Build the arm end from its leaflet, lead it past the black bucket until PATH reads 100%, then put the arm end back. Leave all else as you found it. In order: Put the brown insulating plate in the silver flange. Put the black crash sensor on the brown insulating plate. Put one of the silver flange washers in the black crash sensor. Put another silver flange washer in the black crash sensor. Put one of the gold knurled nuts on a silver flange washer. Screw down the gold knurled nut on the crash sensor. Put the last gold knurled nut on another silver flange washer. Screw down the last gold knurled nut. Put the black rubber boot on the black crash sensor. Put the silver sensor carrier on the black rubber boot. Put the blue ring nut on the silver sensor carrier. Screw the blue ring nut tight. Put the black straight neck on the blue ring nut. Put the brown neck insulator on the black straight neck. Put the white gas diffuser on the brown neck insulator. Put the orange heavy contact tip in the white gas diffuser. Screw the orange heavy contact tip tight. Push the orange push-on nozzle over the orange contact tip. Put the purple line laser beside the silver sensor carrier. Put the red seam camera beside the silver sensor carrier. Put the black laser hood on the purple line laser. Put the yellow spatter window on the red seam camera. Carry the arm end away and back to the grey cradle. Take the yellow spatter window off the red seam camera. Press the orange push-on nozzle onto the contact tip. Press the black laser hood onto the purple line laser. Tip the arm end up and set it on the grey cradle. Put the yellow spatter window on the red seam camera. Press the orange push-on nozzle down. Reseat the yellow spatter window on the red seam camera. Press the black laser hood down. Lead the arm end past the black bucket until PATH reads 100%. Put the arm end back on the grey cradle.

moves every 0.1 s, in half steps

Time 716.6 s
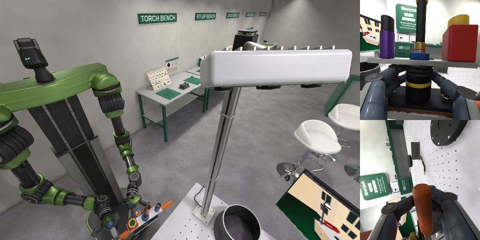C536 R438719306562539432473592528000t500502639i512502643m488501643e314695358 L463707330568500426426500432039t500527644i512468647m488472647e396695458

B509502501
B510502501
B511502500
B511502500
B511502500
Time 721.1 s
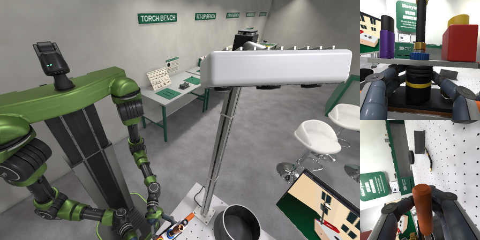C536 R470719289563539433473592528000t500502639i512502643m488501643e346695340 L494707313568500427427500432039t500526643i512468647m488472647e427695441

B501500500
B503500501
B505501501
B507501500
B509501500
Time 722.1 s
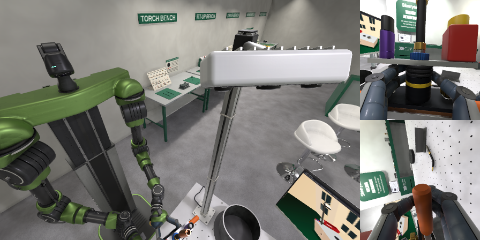C536 R476719286563539433473592528000t500502639i512502643m488501643e352695336 L501707310568500427427500432039t500526643i512468647m488472647e432695437

B506501500
B504501501
hold
hold
hold
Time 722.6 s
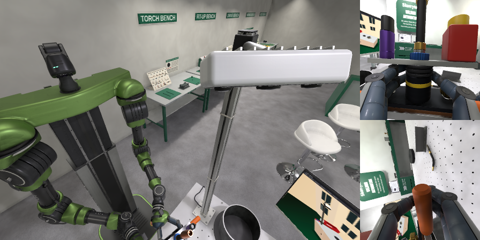C536 R478719286563539433473592528000t500502639i512502643m488501643e353695336 L502707309568500427427500432039t500526643i512468647m488472647e434695437

R496500502 L496494502
R499508502e503510499 L499504502e501510498
R499520502e502524501 L499516502e501522498
R499536502e502540501 L499532502e501540498
R499550502e502552501 L497546501e501552498
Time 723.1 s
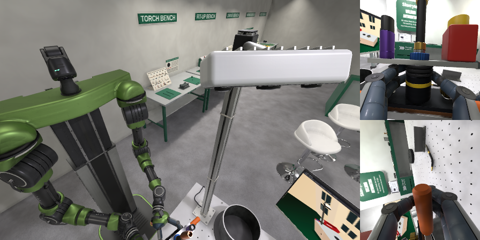C536 R478723286563539433473592528000t500502639i512502643m488501643e353698336 L502711309568500427427500432039t500526643i512468647m488472647e434698437

R496564502e503558499 L496558502e501558498
R496570502e504560501 L496564502e501560498
R496568502e503560499 L498562503e501560498
R499564502e503560499 L499558502e501560498
R499556502e502560501 L499550502e501560498
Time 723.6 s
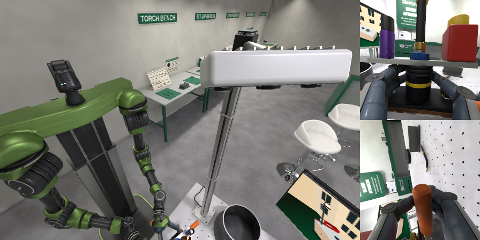C536 R477735286563539433473592528000t500502639i512502643m488501643e354709336 L502723309568500427427500432039t500526643i512468647m488472647e434709436

R499556502e500560500 L497550501e501560498
R497556501e500560500 L497550501e500560500
R496558502e500560500 L496554502e500560500
R496558502e500560500 L498554503e500560500
R498556503e500560500 L498552503e500560500
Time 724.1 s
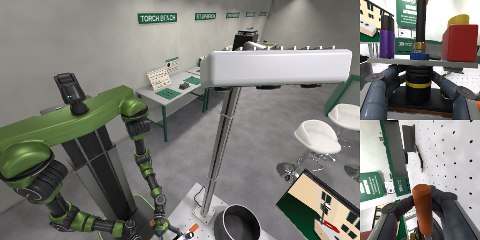C536 R477747286563539433473592528000t500502639i512502643m488501643e354720336 L502735309568500427427500432039t500526643i512468647m488472647e434720436

R499558502e502560501 L499552502e500560500
R499556502e500560500 L497550501e500560500
R497556501e500560500 L497552501e501560498
R497556501e500560500 L497552501e500560500
R497556501e500560500 L499550502e500560500
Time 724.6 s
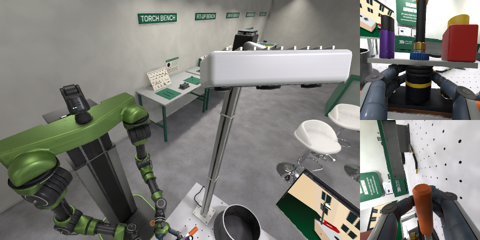C536 R477758285563539433473592528000t500502639i512502643m488501643e354731336 L502746309568500427427500432039t500526643i512468647m488472647e434732436

R498550503e500560500 L499544502e500560500
R498536503e498552499 L499532502e499552502
R498522503
hold
Lt500470488i500530490m500527491
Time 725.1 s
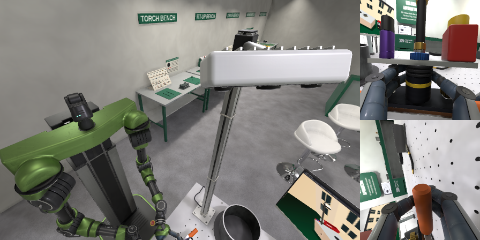C536 R477764286563539433473592528000t500502639i512502643m488501643e353740336 L502752309568500427427500432039t500527643i512468647m488472647e434740437

hold
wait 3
Rt500508494i500493495m500492495
Rt500486504i500512502m500512502
Rt500470506i500525503m500521503
Rm500527503
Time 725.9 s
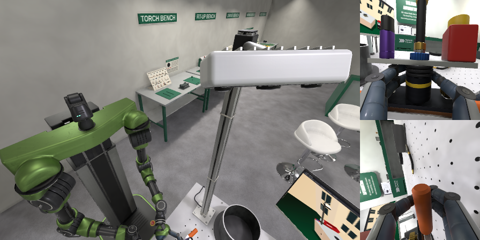C536 R477764286563539433473592528000t500492642i512510644m488509644e353740336 L502752309568500427427500432039t500527644i512468647m488472647e434740437

Rt500476504i500521502m500522502
hold
hold
hold
Rt500499500m500501500
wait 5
R492494509
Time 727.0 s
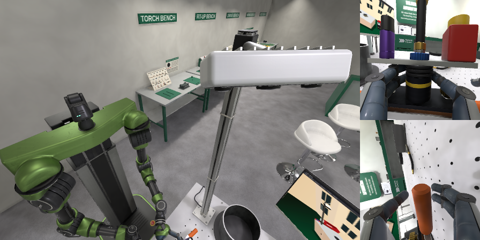C536 R477764286563539433473592528045t500468646i512531646m488531646e353740336 L502752309568500427427500432039t500527644i512468647m488472647e434740437

R484492516
R476488525
R471488528
R469488530
R472488529
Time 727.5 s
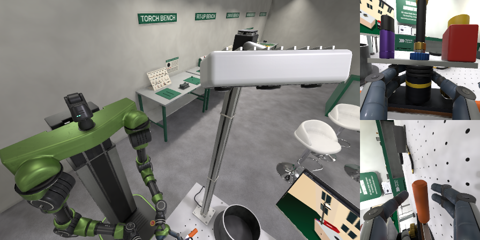C536 R474763289563539433473592528045t500468646i512531646m488531646e349739335 L502752309568500427427500432039t500527644i512468647m488472647e434740437

R481490521
R486494513
hold
hold
hold
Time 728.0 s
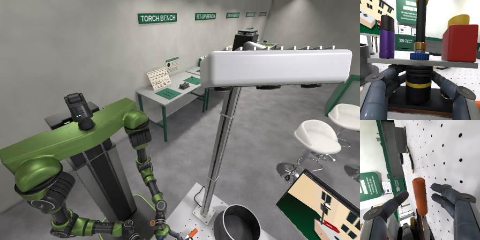C536 R471762292563539433473592528045t500468646i512531646m488531646e347738334 L502752309568500427427500432039t500527644i512468647m488472647e434740436

R501496503506504509500
R501496503513508516500
R502494504519510525500
R502494504522512528500
R502492504523512530500
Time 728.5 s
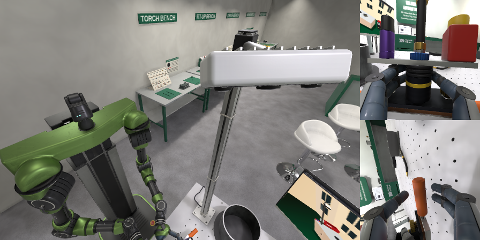C536 R472761292554552434464585538045t500468646i512531646m488531646e349739333 L502752309568500427427500432039t500527644i512468647m488472647e434740436

R502494504521510529500
R501494503516506523500
hold
R498498503504502505500
hold
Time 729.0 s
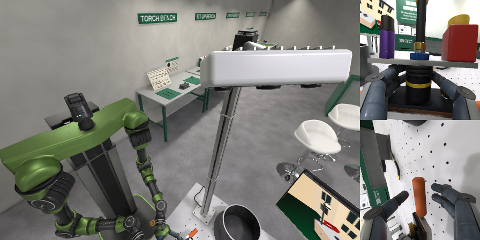C536 R472761292544563437456577547045t500468646i512531646m488531646e353740333 L502752309568500427427500432039t500527644i512468647m488472647e434740436

hold
Rt500504500i500496500m500496500
Rt500505500m500495500
Rt500505500i500496500
Rt500505500i500496500m500495500
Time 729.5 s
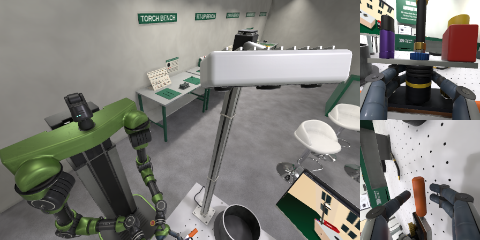C536 R472761292544563437457577547037t500473646i512527646m488526646e353740333 L502752309568500427427500432039t500527644i512468647m488472647e434740437

Rt500505500i500496500m500495500
Rt500505500i500496500m500495500
Rt500505500i500496500m500495500
Rt500505500i500496500m500495500
Rt500505500i500496500m500495500
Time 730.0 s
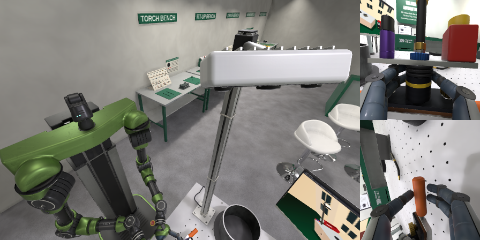C536 R472761292544563437457577547023t500480646i512521646m488519646e353740333 L502752309568500427427500432039t500527644i512468647m488472647e434740436

Rt500501500i500496500m500495500
Ri500496501m500501500
R497498501i500496501m500501500
Ri500495500
Rt500508497i500495498m500494498
Rt500520491i500487494m500484494
Rt500531484i500478490m500476490
Rt500532482i500475488m500475489
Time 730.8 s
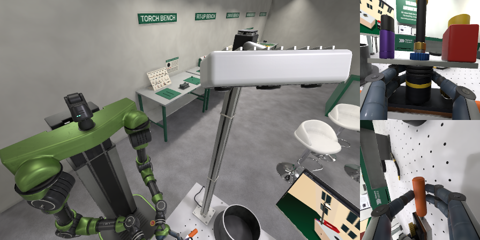C536 R472761292544563437457577547017t500482644i512517646m488517646e353740333 L502752309568500427427500432039t500527644i512468647m488472647e434740437

Rt500531483
Rt500530484
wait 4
R497498501
hold
hold
R499500497498498496500
R501502496495498494500
R503506495494496491500
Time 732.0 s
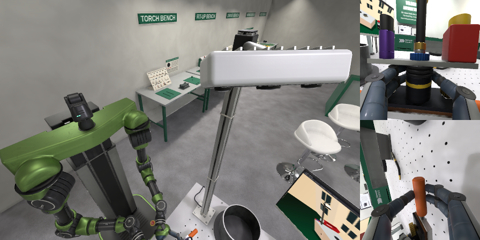C536 R472761292546562436458578546017t500483644i512517646m488517646e353740333 L502752309568500427427500432039t500527644i512469647m488472647e434740436

R505508493492496490500
R505508493494494488500
R505508493494494488500
R505506493492494490500 L496492502
R505508493492496490500
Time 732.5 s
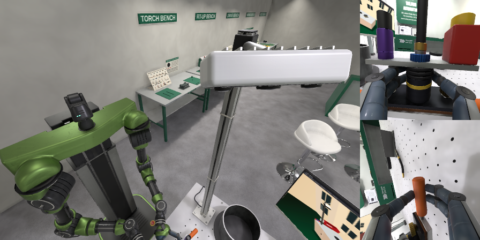C536 R473763290552556435462583541017t500483644i512517646m488517646e351740334 L502752309569500427427501431039t500527644i512469647m488472647e434740436

R505508493491496489500
R505508493492496487500
R506508492494496488500
R506506492494494488500
R507506493492494490500
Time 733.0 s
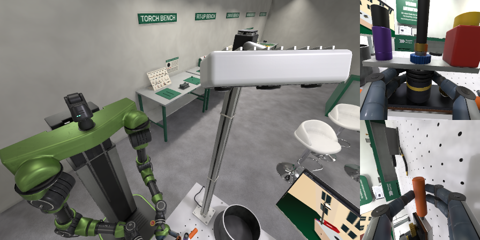C536 R475764288558548435467588535017t500483644i512517646m488517646e351740335 L502752309569500427427502431039t500527644i512470646m488472647e434740437

R507506493492494490500t500529485i500475488
R507508493492496490500
R506506495494496488500
R505506496
hold
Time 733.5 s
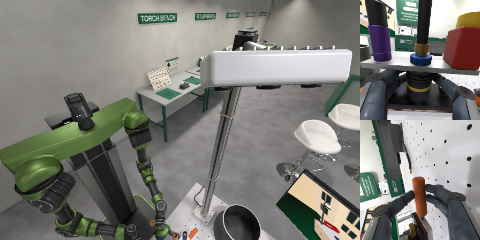C536 R476765287563541434472591530017t500483644i512517646m488517646e352740335 L502752309569500427427502431039t500528644i512471646m488472647e434740437

hold
R500500500
hold
hold
R517498490 L513490492
R534498480 L530490482
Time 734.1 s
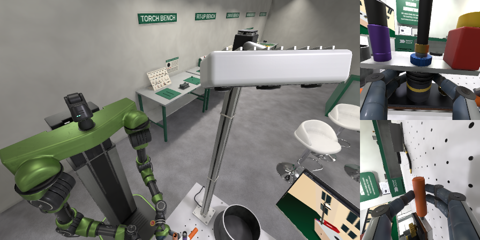C536 R477765287563541434472591530017t500483644i512517646m488517646e352740336 L503752309569500427427502431039t500528644i512471646m488472647e434740436

R552498468500498500500 L548490470498500503500
R561498462 L558490465
R565498460 L562490463499500504500
R565496460 L563490461499500504500
R565496460502498501500t500528486i500474487m500475488 L563488461
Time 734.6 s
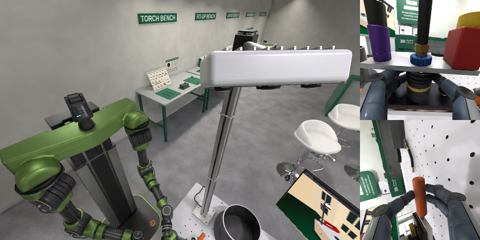C536 R489765279564541435472591530017t500483644i512517646m488517646e363742336 L514752302570500428428502431039t500528644i512471646m488472647e439742427

R565496460 L562490460
R566496458 L562490460499500504500
R566496458 L562490460
R566498458 L562490460
R563496458500498500500 L562490460498500503500
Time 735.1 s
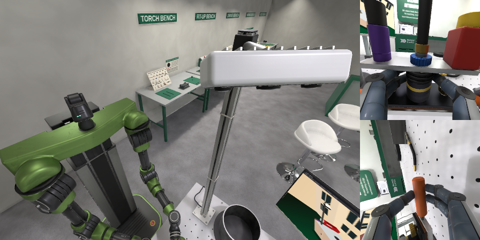C536 R501765271564542436471591530017t500483644i512517646m488517646e376742333 L527752294570501429429502430039t500528644i512471646m488472647e447742416

R563496458 L562490460
R564496457502498501500 L560488459498500503500
R562496456 L561488457499500504500
R562498456 L561488457
R562498456 L561490457499500504500
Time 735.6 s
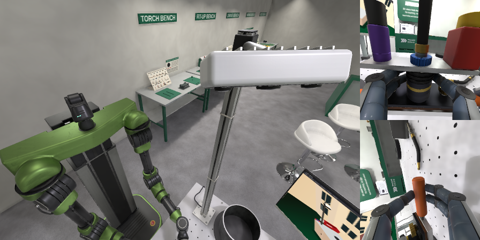C536 R514765263565542437470591530017t500483644i512516646m488517646e390741329 L539752285571501429429502429039t500528644i512471646m488472647e456740405

R562498456502498501500 L561490457
R562496456 L560488456498500503500
R562496456 L560488456498500503500
R561496455 L558488458498500503500
R561496455500498500500 L558488458
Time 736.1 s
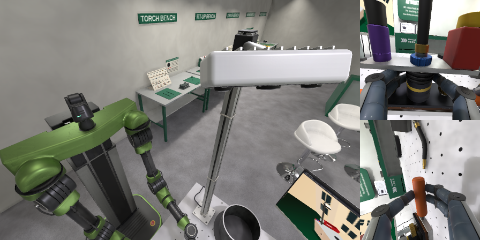C536 R526765254565543437469590530017t500483644i512516646m488517646e403737324 L551752277571502430430501429039t500528644i512471646m488472647e466736394

R561496455 L560488456499500504500
R561496455 L560488456
R561496455502498501500 L560488456499500504500
R561496457 L558488458
R557496459 L555486460
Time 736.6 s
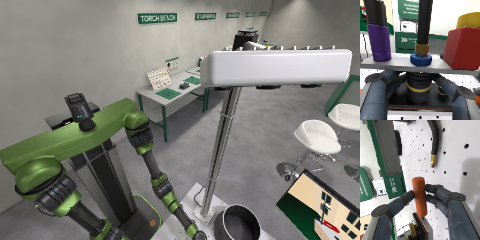C536 R538765245566543438469590530017t500483644i512516646m488517646e418730317 L563752268572503431431501428039t500528644i512471646m488472647e477729383

R548496465 L548486465498500503500
R532496476 L532486476
R516494487
hold
hold
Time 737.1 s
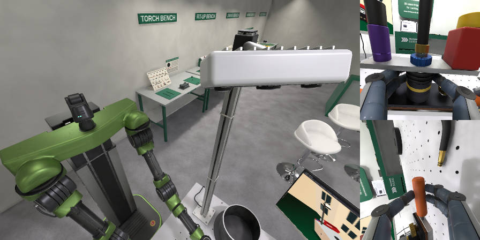C536 R544765241566543439469590530017t500483644i512516646m488517646e427723312 L568752264573503431431501427039t500528644i512471646m488472647e484722376

hold
hold
R499476502 L498466503
R499452504 L499444504
R500426507 L500418507
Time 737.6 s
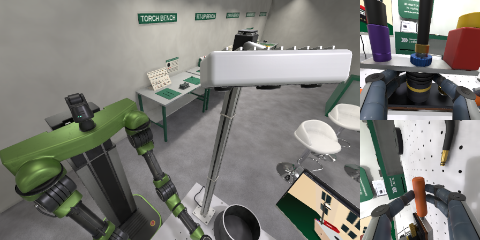C536 R544761241566544439468590530017t500483644i512516646m488517646e426724312 L569749264573503431431501427039t500528644i512471646m488472647e483722377

R499414509500500500500 L499404509
R500408510 L499398509
R500406510 L500396510
R497408515 L495398514
R490408522t500527487i500474486m500474487 L490400522
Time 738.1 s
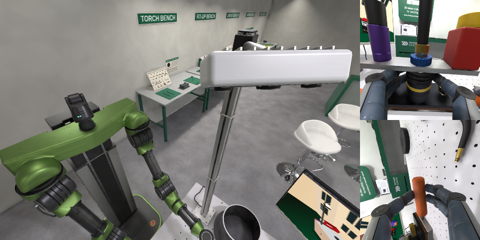C536 R544745242566544438468590530017t500483644i512516646m488517646e422727315 L569732266572503431431501428039t500528644i512471646m488472647e481725380

R476418535 L476408535
R465430547 L463420547
R453446557 L450436558
R446462564 L443452565
R439474567 L439466567
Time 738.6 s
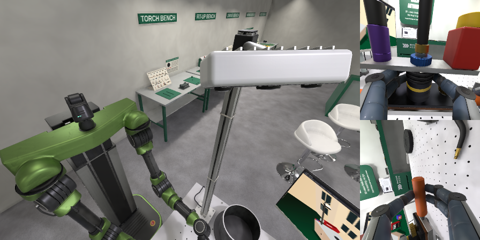C536 R537734251566544439468590530017t500483644i512516646m488516646e414732319 L562722275572504431431501427039t500528644i512471646m488472647e475731387

R438482569 L436472568
R434486566 L433476565499502502500
R431486564502502501500 L431476561
R426484561503502502500 L428474557501502503500
R421482557504504505500 L425474552501504506500
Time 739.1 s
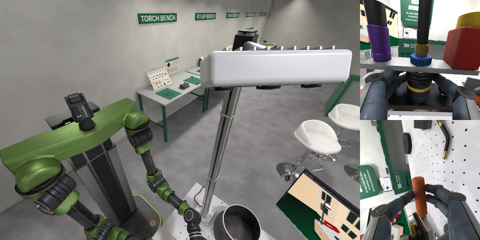C536 R525732263565545439468590531017t500483644i512516646m488516646e402738326 L550719286572504431431501428039t500528644i512471646m488472647e465737398

R417480552504504505500 L421472547501504506500
R416480547504504505500 L420470542501504506500
R414478543504504505500 L418470538501504506500
R412478539504504505500 L416468534503504507500
R412476536504504505500 L415468531503504507500
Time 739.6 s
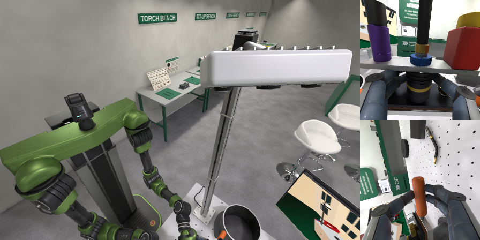C536 R510728271562548438465588533017t500482644i512516646m488516646e389741330 L535716294571509430429500429039t500528644i512471646m488472647e456741406

R413476534505504506500 L413468530503504507500
R413476534 L415468531501504506500
R412476536505502506500 L415468531501504506500
R412476536504502505500 L415468531501506506500
R412476536504504505500 L413468530503506507500
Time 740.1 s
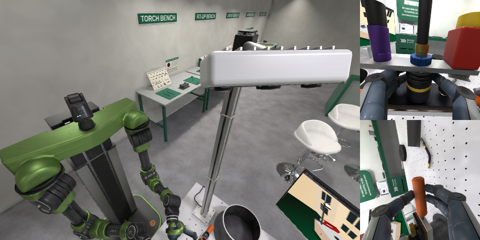C536 R493724278559552438463585536017t500482644i512516646m488516646e376742334 L520712299569513428428499431039t500528644i512471646m488472647e448742414

R412476536504504505500 L413468530
R413478534504504505500 L416470530503504507500
R420478532504504505500 L422472529501504506500
R429482529505504503500 L431474525501504506500
R451486522503502502500 L451478517
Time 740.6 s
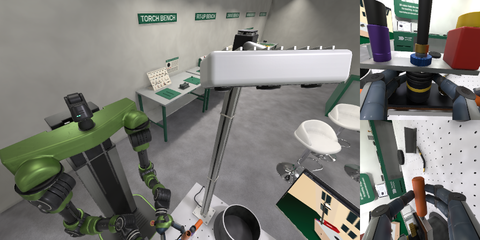C536 R478720284556555438461584539017t500482644i512516646m488516646e364742335 L506709304567516427427499432039t500528644i512471646m488472647e443742421

R472492512 L470482511
hold
hold
hold
R498498503
R498494503 L495486504
